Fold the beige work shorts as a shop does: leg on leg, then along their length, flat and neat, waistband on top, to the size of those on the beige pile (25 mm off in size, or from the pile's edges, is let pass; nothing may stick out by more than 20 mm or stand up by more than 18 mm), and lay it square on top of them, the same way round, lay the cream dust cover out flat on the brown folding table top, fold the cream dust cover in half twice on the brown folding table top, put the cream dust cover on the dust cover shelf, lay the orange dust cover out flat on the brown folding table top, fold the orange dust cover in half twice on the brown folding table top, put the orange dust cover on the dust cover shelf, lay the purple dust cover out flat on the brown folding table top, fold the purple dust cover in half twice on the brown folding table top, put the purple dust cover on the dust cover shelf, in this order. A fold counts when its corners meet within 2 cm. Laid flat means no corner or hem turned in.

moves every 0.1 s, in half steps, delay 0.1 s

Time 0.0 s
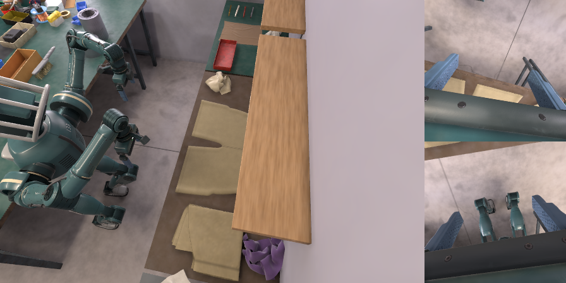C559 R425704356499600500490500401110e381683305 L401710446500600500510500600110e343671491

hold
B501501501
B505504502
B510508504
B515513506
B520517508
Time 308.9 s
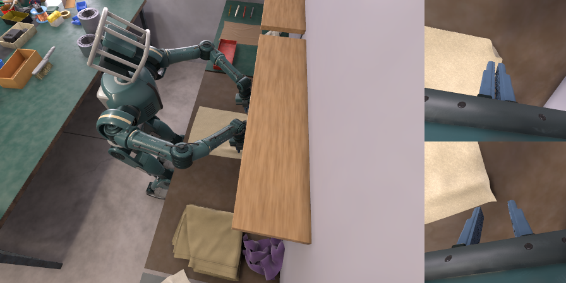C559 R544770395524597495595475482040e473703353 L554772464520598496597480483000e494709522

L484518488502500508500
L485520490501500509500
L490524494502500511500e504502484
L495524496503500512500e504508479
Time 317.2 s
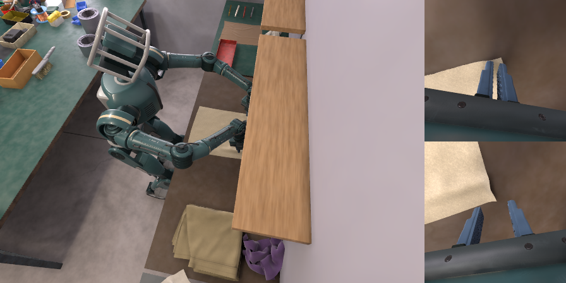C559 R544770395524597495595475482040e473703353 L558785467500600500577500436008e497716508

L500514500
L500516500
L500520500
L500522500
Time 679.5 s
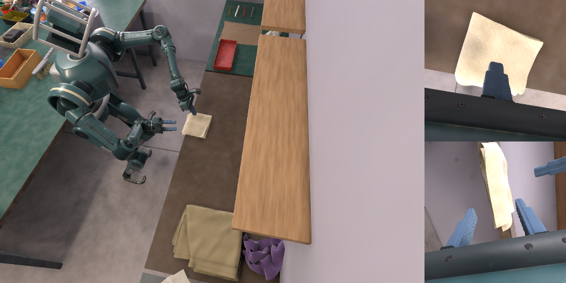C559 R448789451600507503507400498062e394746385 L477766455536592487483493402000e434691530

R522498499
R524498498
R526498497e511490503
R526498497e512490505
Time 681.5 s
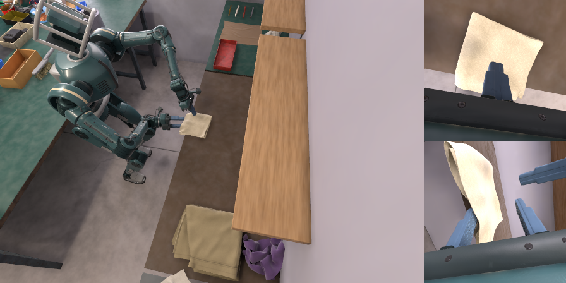C559 R460779451600507504507400498062e398738383 L477766455536592487483493402000e434691530

R500498500
hold
hold
R503506501502500499460
R506510499502500499460
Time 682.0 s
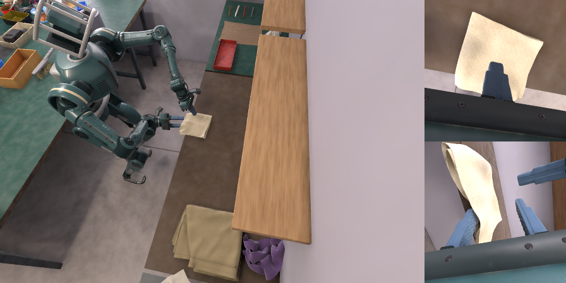C559 R460779451600507503507400498061e398738383 L477766455536592487483493402000e434691530

R508512498500500500460
R506514499500500500467
R507514500
R507514500
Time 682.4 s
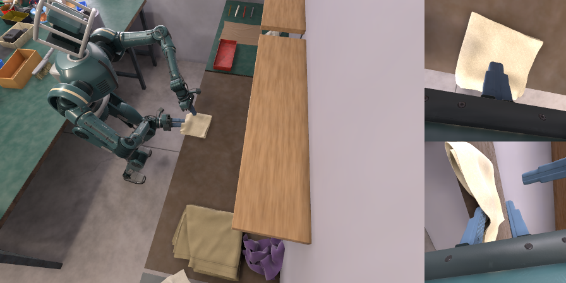C559 R462781450600506503506400497025e398740384 L477766455536592487483493402000e434691530

R506512499
R506512499
hold
hold
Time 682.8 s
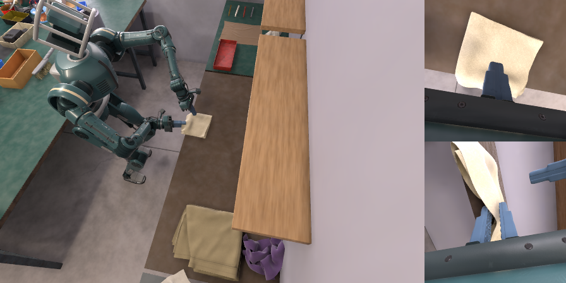C559 R463784450600506503506400497014e398741385 L477766455536592487483493402000e434691530

R500500500
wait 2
R497500499
R493500500
R491500501
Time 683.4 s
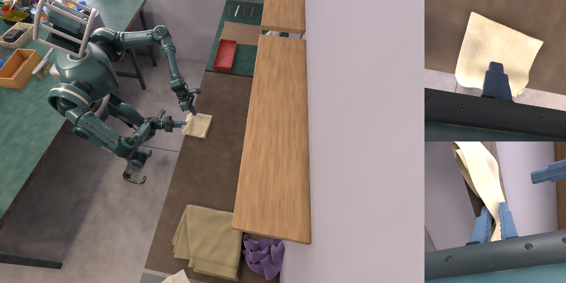C559 R463784450600506503506400497014e398741385 L477766455536592487483493402000e434691530

R491500501
R491500501
R491502501
R492500502
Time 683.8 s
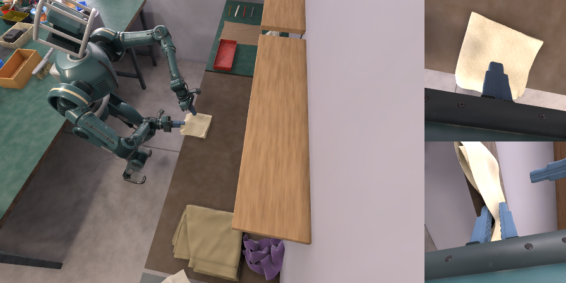C559 R461784450600506503506400498014e397741384 L477766455536592487483493402000e434691530

R492500502498500501500
R491500501
R491500501
hold
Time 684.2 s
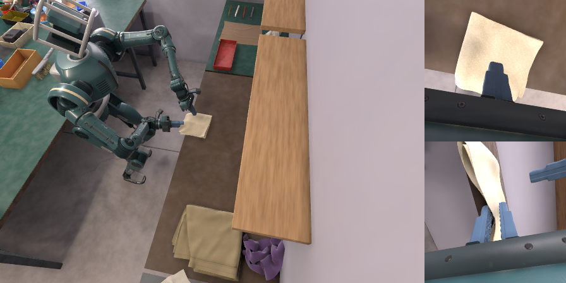C559 R459784450600507503507400498014e397742384 L477766455536592487483493402000e434691530

R498500501
hold
hold
L496504493501500502500
L493510483502500503500
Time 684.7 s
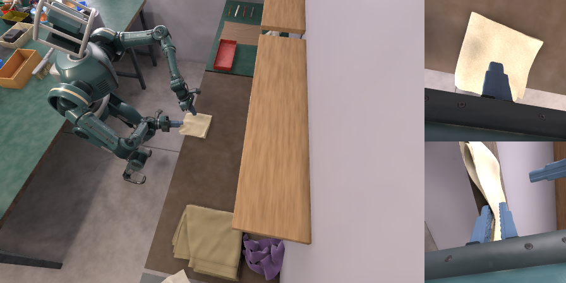C559 R458784451600507503507400498014e397742384 L477767455536593487483493402000e434691529

L489518474503500505500
L487522470504500507500
L485524467505500509500
L485526467505500509500
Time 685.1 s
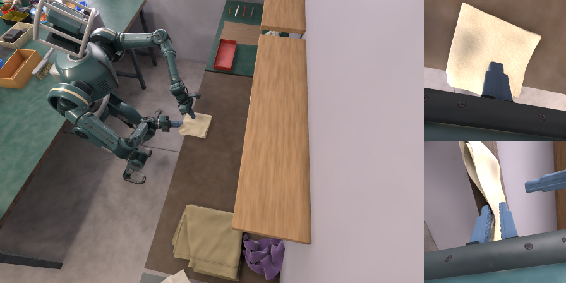C559 R458784451600507503507400498014e397742384 L474771449531594490484495401000e434695521

L485526467505500509500
L485526470505502509500
L484528472506502510500
L487532477506500510500e489522458
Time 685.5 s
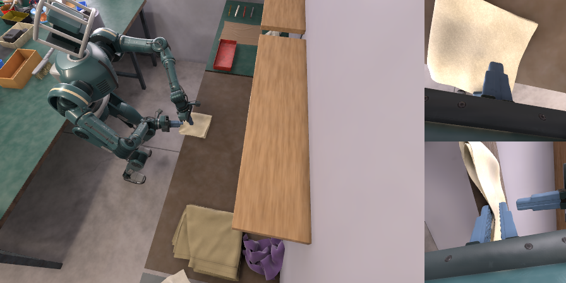C559 R458784451600507503507400498014e397742384 L471776442524597493483498401000e433701512

L489532481504500507500
L492528486
L495524491
L499516494
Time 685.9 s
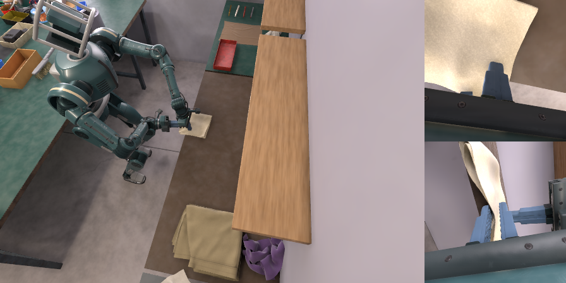C559 R458784451600507503507400498014e397742384 L469783439520598496483499401000e431705507

L499508498
hold
hold
hold
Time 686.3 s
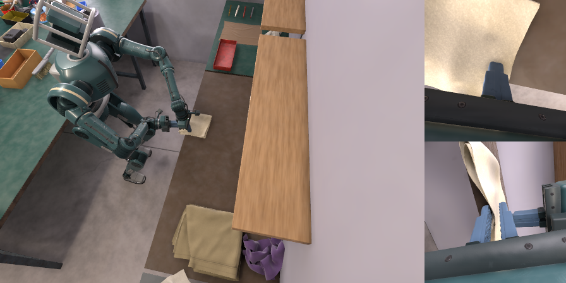C559 R458784451600507503507400498014e397742384 L469784438520598496483499401000e431706506

hold
hold
L500502500
hold
L500504500
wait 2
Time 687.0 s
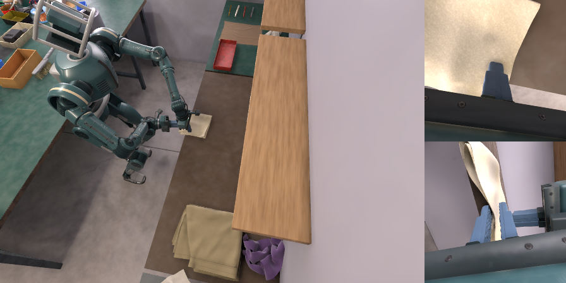C559 R458784451600507503507400498014e397742384 L469785438520598496483499401000e431706506

hold
L500502500
L502502496
L503502494
L504502491
L504502491
L504502491
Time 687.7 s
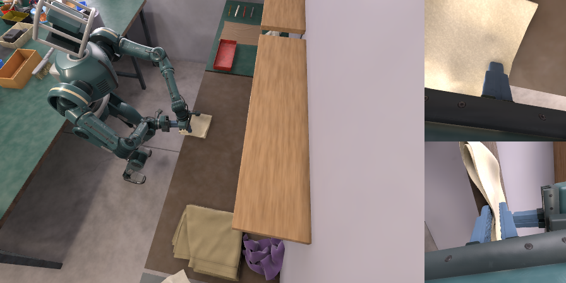C559 R458784451600507503507400498014e397742384 L470785437520598496483499401000e430707504

L504502491
L502504492
L503502494
L503502494
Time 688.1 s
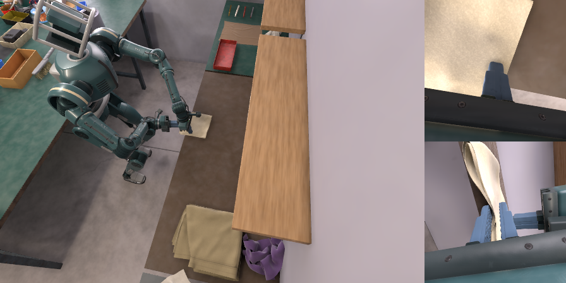C559 R458784451600507503507400498014e397742384 L470785436520598496483499401000e430708503

hold
hold
hold
R501502497499500498497
R501502495
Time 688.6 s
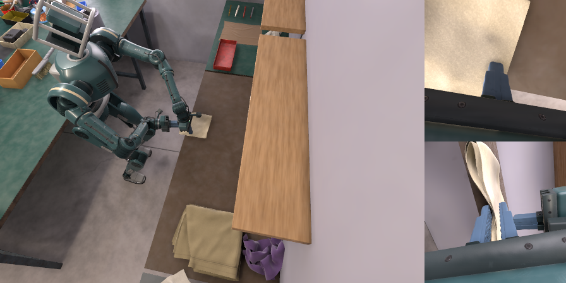C559 R458784451600506503506400498014e397742384 L471785435520598496483499401000e429708502

R502502492
R504500491
R504500491
R503500489
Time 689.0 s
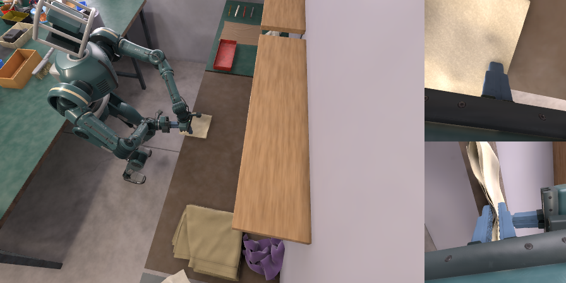C559 R459784449600506503506400499011e396741383 L471785435520598496483499401000e429708502

R503500489
R503500489e504492495
R502502492
R502502492
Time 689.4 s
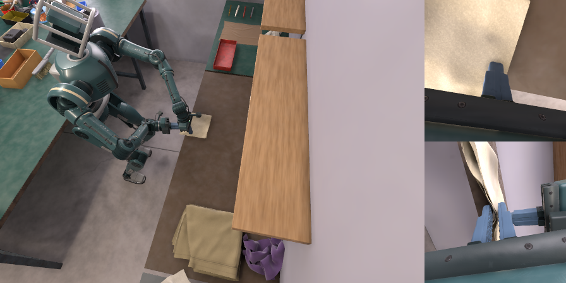C559 R459784447600506503506400499011e397740382 L471785435520598496483499401000e430708502

R503500489
R503498489
R502500492
R503500494
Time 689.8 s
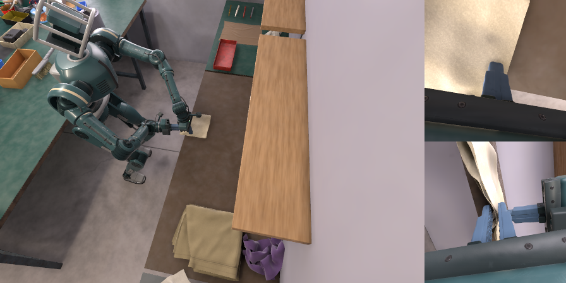C559 R460784445600506503506400499011e396739380 L471785435520598496483499401000e430708502

R501500495
R501500495
hold
hold
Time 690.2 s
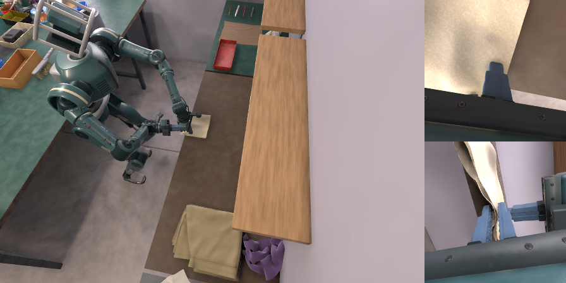C559 R460784444600506503506400499011e396739380 L471785435520598496483499401000e430708502

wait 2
R499500503
R497502506
R496502509501500502500
R497500511
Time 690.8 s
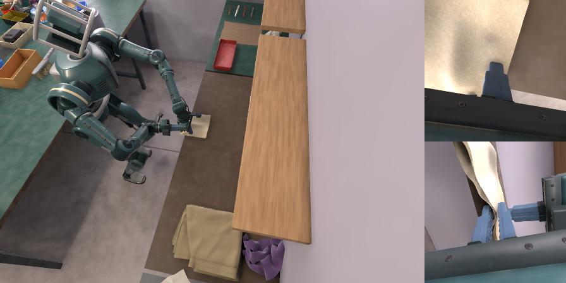C559 R460785445600506503506400498011e396740380 L471785435520598496483499401000e430708502

R495500512
R496502514
R496502514
R496502514
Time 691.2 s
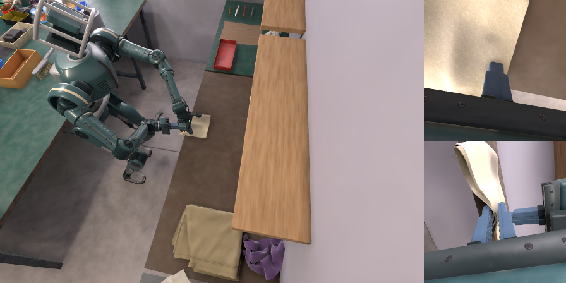C559 R459785448600506503506400498011e396741382 L471785435520598496483499401000e430708502

R496500514
R498500513
R500500512
R499500510
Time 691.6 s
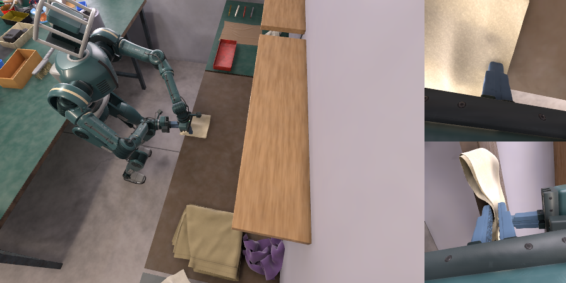C559 R458785450600507503507400498011e397742384 L471785435520598496483499401000e430708502

R500500507
R500502504
hold
R500500500
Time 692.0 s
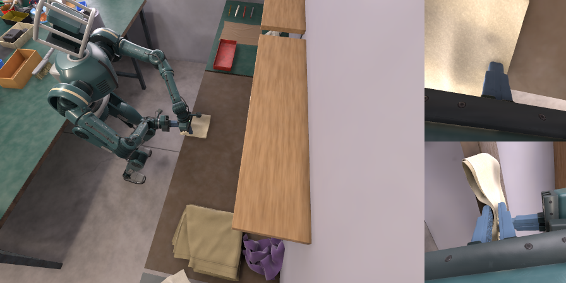C559 R458785452600507503507400498011e397743385 L471785435520598496483499401000e430708502

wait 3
R500504500502500499540
R500508500502500499540
R500512500501500502540
R498512501501500502538
